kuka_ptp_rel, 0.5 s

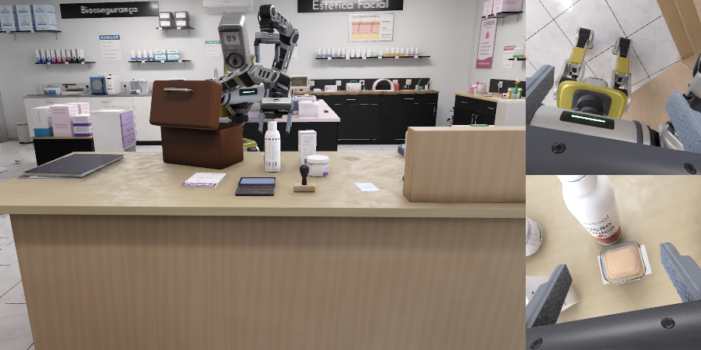R joints 110 -13 130 40 25 56 45, 679 -350 1081, 34 -49 -80, -82 -57 0, 88. L joints 158 6 -105 75 -23 104 -112, 279 -17 1326, 0 0 -100, 0 -100 0, 110. Torso joints 420. Camera 1740 -1332 1305, -73 63 -26, 66 75 -2

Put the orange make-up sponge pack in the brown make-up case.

R: PTP_REL {A1 -7.24, A2 4.23, A3 -3.38, A4 -5.72, A5 7.83, A6 0.09, A7 -4.24}
L: PTP_REL {A1 0.01, A2 0.15, A3 -0.01, A4 0.44, A5 -0.02, A6 -0.29, A7 0.10}
SET_torso({t1 1.5})
